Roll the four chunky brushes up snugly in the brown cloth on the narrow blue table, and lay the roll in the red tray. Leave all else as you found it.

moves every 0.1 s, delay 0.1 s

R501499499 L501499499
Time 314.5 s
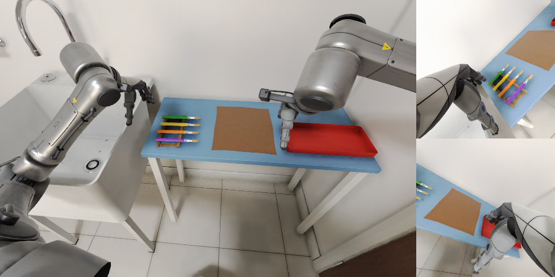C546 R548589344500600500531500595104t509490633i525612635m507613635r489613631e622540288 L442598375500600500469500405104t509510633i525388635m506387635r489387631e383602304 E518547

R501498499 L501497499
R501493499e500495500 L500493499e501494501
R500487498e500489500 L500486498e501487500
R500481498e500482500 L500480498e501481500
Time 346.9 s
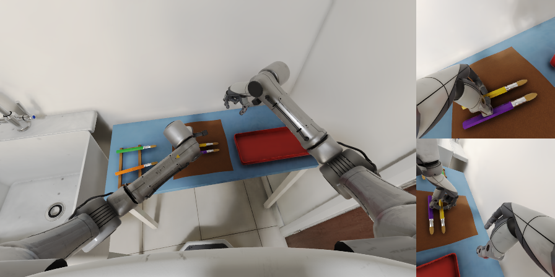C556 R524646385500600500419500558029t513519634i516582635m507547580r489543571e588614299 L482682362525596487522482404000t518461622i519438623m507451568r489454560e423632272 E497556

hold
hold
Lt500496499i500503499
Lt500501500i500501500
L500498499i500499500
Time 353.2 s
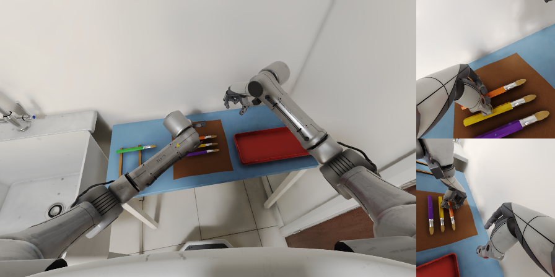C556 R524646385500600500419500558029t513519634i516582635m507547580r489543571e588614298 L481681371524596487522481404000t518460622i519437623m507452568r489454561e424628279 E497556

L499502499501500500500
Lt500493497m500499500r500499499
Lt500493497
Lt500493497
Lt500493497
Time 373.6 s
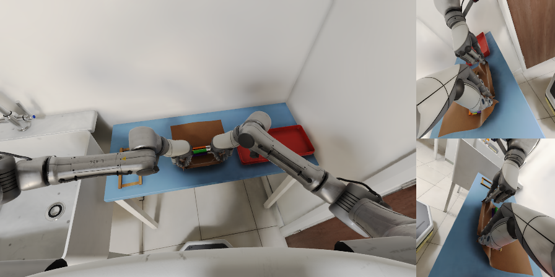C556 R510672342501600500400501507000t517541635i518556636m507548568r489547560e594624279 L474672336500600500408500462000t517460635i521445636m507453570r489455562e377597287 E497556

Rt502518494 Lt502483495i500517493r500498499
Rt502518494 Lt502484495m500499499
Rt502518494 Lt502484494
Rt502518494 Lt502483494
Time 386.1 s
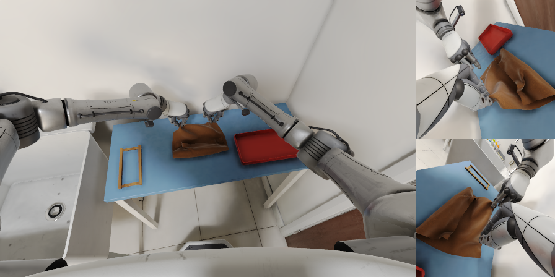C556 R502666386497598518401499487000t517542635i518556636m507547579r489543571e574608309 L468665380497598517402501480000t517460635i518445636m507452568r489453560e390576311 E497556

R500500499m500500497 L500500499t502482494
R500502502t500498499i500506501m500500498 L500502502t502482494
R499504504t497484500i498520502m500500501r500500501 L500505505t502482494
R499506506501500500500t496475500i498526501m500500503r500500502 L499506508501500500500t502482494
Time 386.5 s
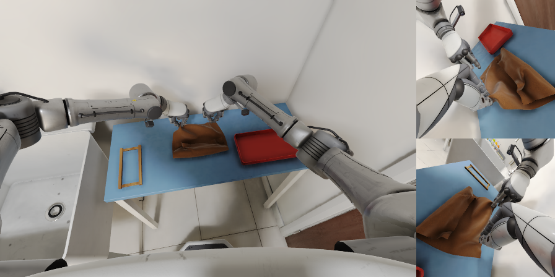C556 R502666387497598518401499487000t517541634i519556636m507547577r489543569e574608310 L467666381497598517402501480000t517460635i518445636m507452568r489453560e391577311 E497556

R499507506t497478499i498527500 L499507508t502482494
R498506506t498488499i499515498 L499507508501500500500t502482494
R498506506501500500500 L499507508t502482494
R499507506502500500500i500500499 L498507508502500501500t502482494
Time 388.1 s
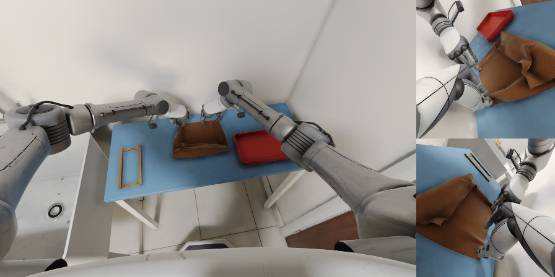C556 R501677394497598520401500486030t513519634i516583636m507547580r489543571e563606314 L466679390497598520402501480000t517460635i518445636m507452568r489453560e402586313 E497556

Lt502482494
Lt502482494
R501500499i500498500 Lt502482494
R502504500500500501500t501504501i500494500 Lt502482494
R504508501500500502500 Lt502482494
R505509502500500502500t501504500i500494500 Lt502482494
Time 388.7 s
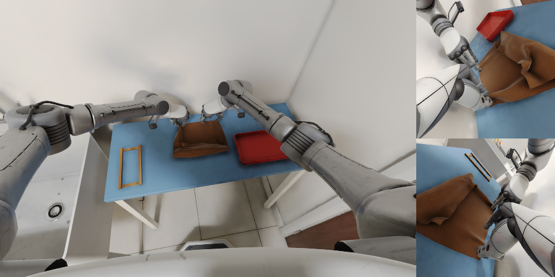C556 R501678394497598520401499486028t513519634i516581636m507547580r489543571e563606314 L466679390497598520402501480000t517460635i518445636m507452568r489453560e402586313 E497556

R505508502t501505500i500494500 Lt502482494
R502505500500500501500t501505500i500494500 Lt502482494
R500502498i500494500 Lt502482494
R498502497t501504500i500494500 Lt502482494
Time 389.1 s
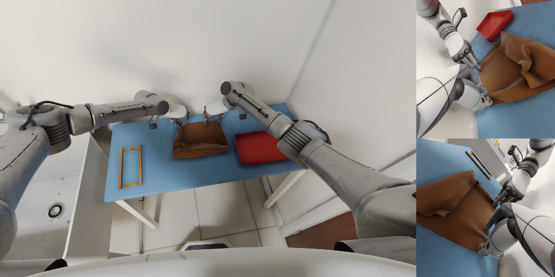C556 R503681396495598520401497486020t514525634i517573636m507547580r489543571e560605315 L466679390497598520402501480000t517460635i518445636m507452568r489453560e402586313 E497556

R497502497t501506500i500494500 Lt502482494
R497502497t501507500i500494500 Lt502482494
R497502497t501508500i500493500 Lt502482494
R496503497t502509499i501493499 Lt502482494
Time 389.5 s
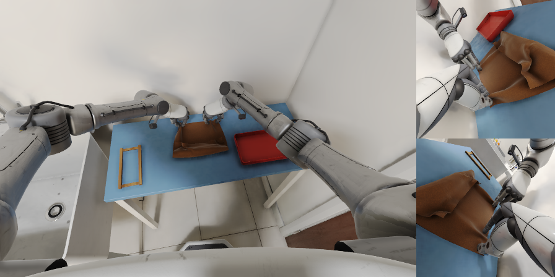C556 R502681396495598520401498486017t514524635i517567636m507547580r489543571e560605315 L466679390497598520402501480000t517460635i518445636m507452568r489453560e402586313 E497556

R496503497t502510499i501493500 Lt502482494
R497503497t502510499i501494500 Lt502482494
R497503496i501495500 Lt502482494
R497503496t502509499i501493498 Lt502482494
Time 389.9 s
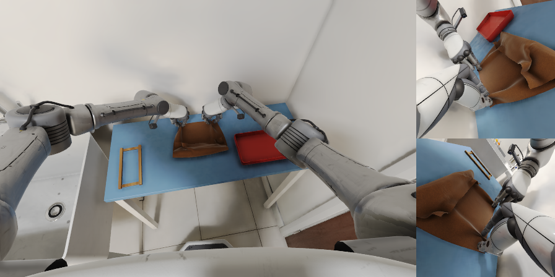C556 R500681396495598521401498486008t515529635i518559636m507547580r489543571e559604316 L466679390497598520402501480000t517460635i518445636m507452568r489453560e402586313 E497556

R496503496t502509499 Lt502482494
R496503496 Lt502482494
R496503496t502509499 Lt502482494
R497503496t502509499 Lt502482494
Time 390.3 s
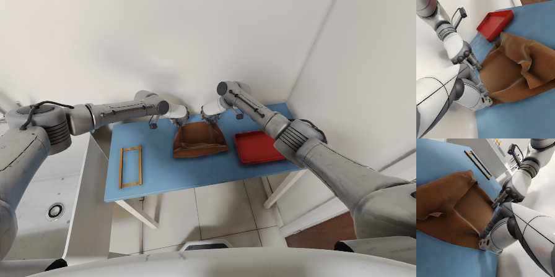C556 R499681396495598521401498486001t516533635i519552634m507547580r489543571e558604316 L466679390497598520402501480000t517460635i518445636m507452568r489453560e402586313 E497556

R497503496 Lt502482494
Rt501509499 Lt502482494
R498503497t501509499i499504501 Lt502482494
Rt501509499 Lt502482494
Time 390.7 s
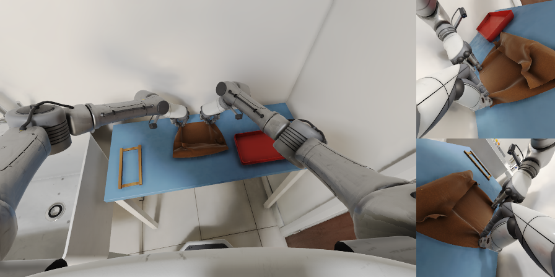C556 R498681396495598521401498486000t516536635i519552634m507547580r489543571e558604315 L466679390497598520402501480000t517460635i518445636m507452568r489453560e402586313 E497556

Rt502510499 Lt502482494
Rt502509499 Lt502482494
Rt502510499 Lt502482494
Rt501508498i500498500 Lt502482494
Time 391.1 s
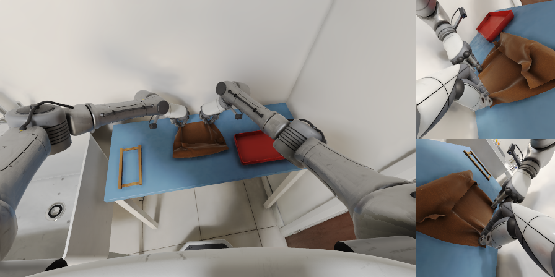C556 R498681396495598521401498486000t517540636i518556635m507547580r489543571e557604316 L466679391497598520402501480000t517460635i518445636m507452568r489453560e402586313 E497556

Rt502514495i502492497m500500498r500500499 Lt502482494
Rt502519493i502485495m500500496r500500497 Lt502482494
Rt502518493i503485494 Lt502482494
Rt502518494m500500497r500500497 Lt502482494
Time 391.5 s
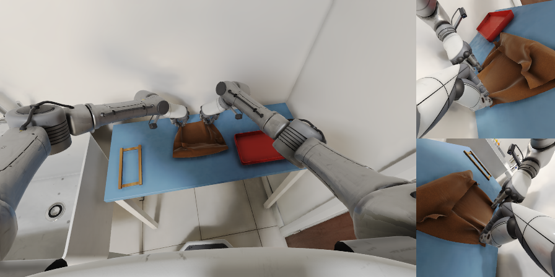C556 R498681396495598521401498486000t517544635i518555635m507547578r489543570e557604316 L466679390497598520402501480000t517460635i518445636m507452568r489453560e402586313 E497556

Rt502518493m500500497r500500497 Lt502482494
R500503496t501512495i500491496m500500498r500500498 Lt502482494
R502502497500500502500t498495499i497507500m500500502r500500502 Lt502482494
R503502497499499503500t497479500i496524501m500500505r500500505 Lt502482494
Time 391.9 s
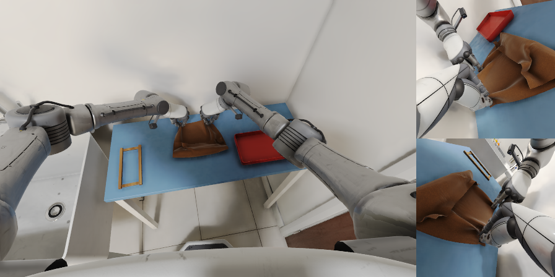C556 R498681396495598521401497486000t517544635i521554635m507547574r489543566e557604315 L466679390497598520402501480000t517460635i518445636m507452568r489453560e402586313 E497556

R504501497499499503500t496477500i497525501m500500506 Lt502482494
R505500498499500503500t495472500i497526499 Lt502482494
R506500498500500503500t496477499i498512499 Lt502482494
R505500498t497481498i499503499 Lt502482494
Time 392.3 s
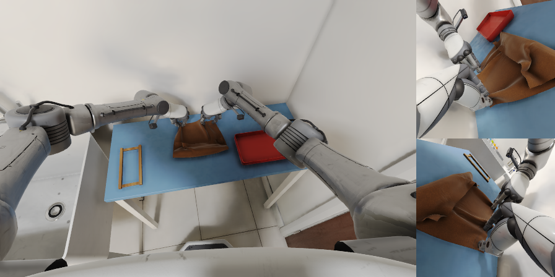C556 R499681395491598520401493486020t515527634i517579636m507547580r489543571e558604315 L466679390497598520402501480000t517460635i518445636m507452568r489453560e402586313 E497556

R505500498499499502500t498487499 Lt502482494
R505500498499499502500t499491499i501500500 Lt502482494
R504499499500500502500t500506501i501496500m500500499 Lt502482494
R504500498t501515501i501491499m500500496r500500497 Lt502482494
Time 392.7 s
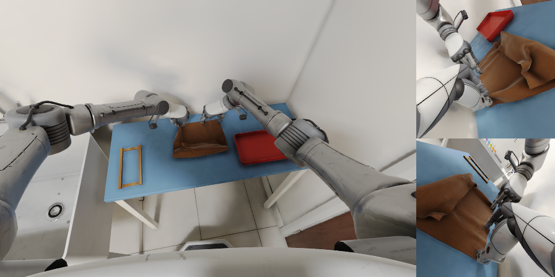C556 R500681396488597519402491484038t512511632i516583635m507547580r489543571e559604316 L466679390497598520402501480000t517460635i518445636m507452568r489453560e402586313 E497556

R505500498500500501500t501520500i501487498 Lt502482494
R504500498t501517499m500500496r500500497 Lt502482494
R503500498t499498501i499507501m500499500r500500499 Lt502482494
R503499498m500500502r500500503 Lt502482494
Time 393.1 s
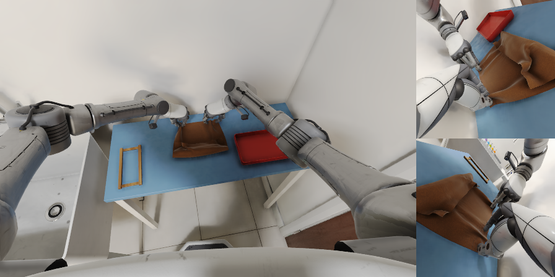C556 R502681396487597520402490485016t515527633i517572634m507547576r489543568e559604316 L466679390497598520402501480000t517460635i518445636m507452568r489453560e402586313 E497556

R503499498t498488501 Lt502482494
R504500499t498490501m500501503 Lt502482494
R505500499t498491500 Lt502482494
Rm500500502 Lt502482494
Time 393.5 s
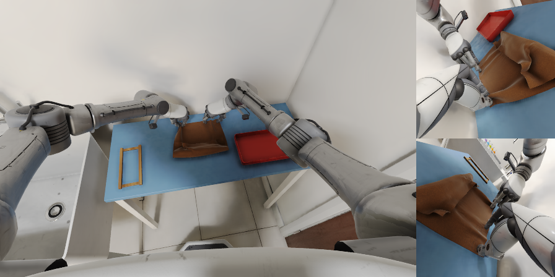C556 R503680396487597519402490485027t514521634i516582635m507547578r489543571e560604316 L466679390497598520402501480000t517460635i518445636m507452568r489453560e402586313 E497556

Rt499494500 Lt502482494
Lt502482494
Lt502482494
Lt502482494
R501501497500501498500t499496501 Lt502482494
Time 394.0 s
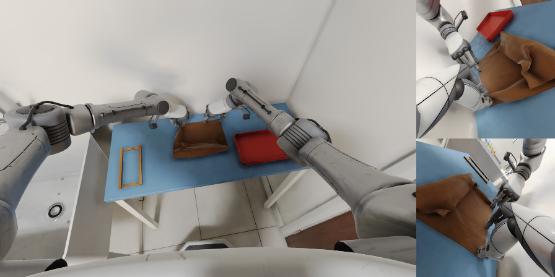C556 R503680396487597519402490485030t513518634i516582635m507547580r489543571e560604316 L466679390497598520402501480000t517460635i518445636m507452568r489453560e402586313 E497556

R501502498500501495500t499497501 Lt502482494
R500503498501501493500 Lt502482494
R500503498501502493500 Lt502482494
R501502498501502495500 Lt502482494
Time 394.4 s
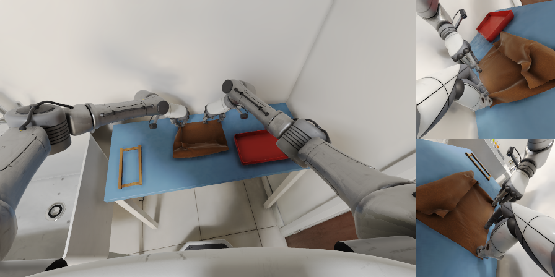C556 R503681396494598521401497486030t513518634i516582635m507547580r489543571e560604316 L466679390497598520402501480000t517460635i518445636m507452568r489453560e402586313 E497556

Rt500498500 Lt502482494
Lt502482494
Lt502482494
R501501498t500501500 Lt502482494
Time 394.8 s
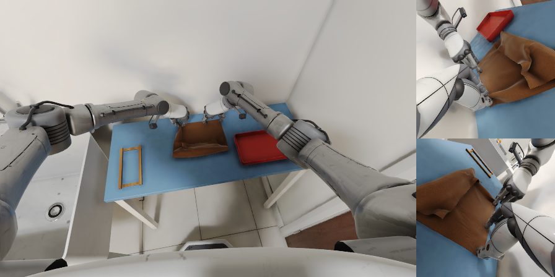C556 R503681396497598521401500487032t513517635i516583635m507547580r489543571e560605315 L466679390497598520402501480000t517460635i518445636m507452568r489453560e402586313 E497556

Lt502482494
R499501497 Lt502482494
R498501497t501502499i501499500 Lt502482494
R498501497 Lt502482494
R498501497499500499500t501503499 Lt502482494
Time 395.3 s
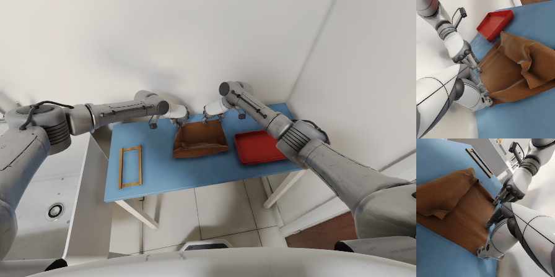C556 R502681396497598521401500487030t513517634i516581635m507547580r489543571e560605315 L466679390497598520402501480000t517460635i518445636m507452568r489453560e402586313 E497556

R498500497 Lt502482494
R497500497500500499500 Lt502482494
Ri500503501 Lt502482494
R498501497t500500501i500504501 Lt502482494
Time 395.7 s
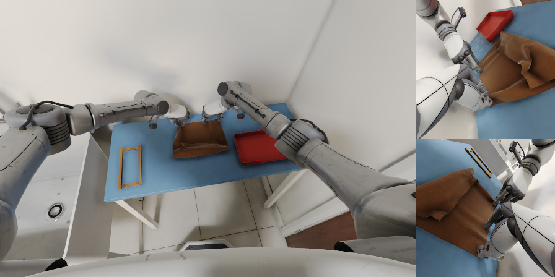C556 R501681396498598521401500487027t514519633i517579635m507547580r489543571e559604315 L466679390497598520402501480000t517460635i518445636m507452568r489453560e402586313 E497556

R497501497i500505501 Lt502482494
R496501497500500499500 Lt502482494
R497501497i500507501 Lt502482494
R497501497 Lt502482494
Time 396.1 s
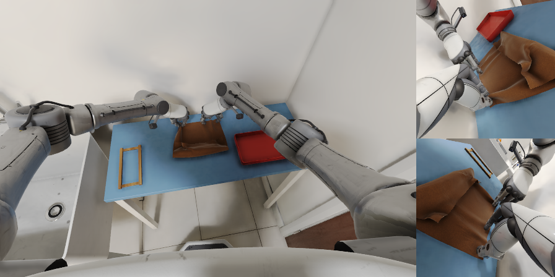C556 R500681396498598521401501487027t513519634i517579635m507547580r489543571e558605315 L466679390497598520402501480000t517460635i518445636m507452568r489453560e402586313 E497556

R497501497i499508501 Lt502482494
R496501497500500499500 Lt502482494
R496501497i499508501 Lt502482494
R496501497 Lt502482494
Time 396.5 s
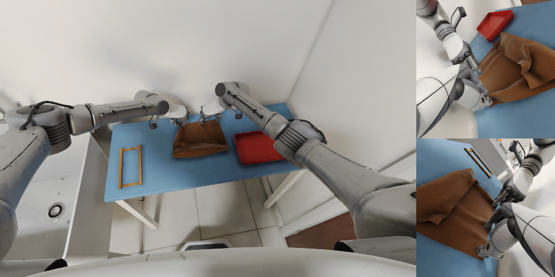C556 R499681396498598521401501487029t513519634i516581636m507547580r489543571e558605315 L466679390497598520402501480000t517460635i518445636m507452568r489453560e402586313 E497556

R497501497 Lt502482494
R498501497500500499500i500506500 Lt502482494
Lt502482494
Lt502482494
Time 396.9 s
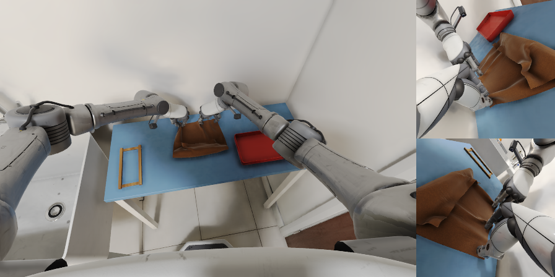C556 R498681396499598521401501487030t513519634i516584636m507547580r489543571e557605315 L466679390497598520402501480000t517460635i518445636m507452568r489453560e402586313 E497556

Ri500504500 Lt502482494
Ri501503500 Lt502482494
Lt502482494
Ri501502500 Lt502482494
Lt502482494
Lt502482494
Ri501501500 Lt502482494
Lt502482494
Lt502482494
Ri501500500 Lt502482494
Lt502482494
Ri500499501 Lt502482494
Lt502482494
Lt502482494
Ri500499500 Lt502482494
Lt502482494
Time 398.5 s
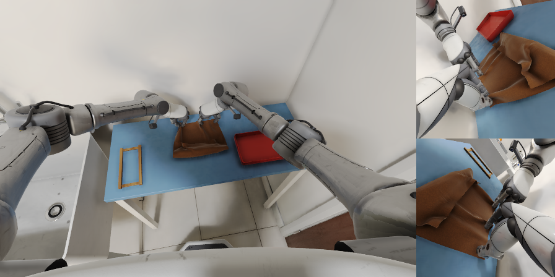C556 R498681396499598521401501487030t513519634i516583636m507547580r489543571e557605315 L466679390497598520402501480000t517460635i518445636m507452568r489453560e402586313 E497556

Ri501499500 Lt502482494
Lt502482494
Ri501498500 Lt502482494
Lt502482494
Lt502482494
Lt502482494
Lt502482494
Lt502482494
Lt502482494
Ri501497499 Lt502482494
Lt502482494
Lt502482494
Lt502482494
Ri500498500 Lt502482494
Lt502482494
Lt502482494
Ri500498501 Lt502482494
Lt502482494
Lt502482494
R501501498500500500500 Lt502482494
R502501498500499502500i501499500 Lt502482494
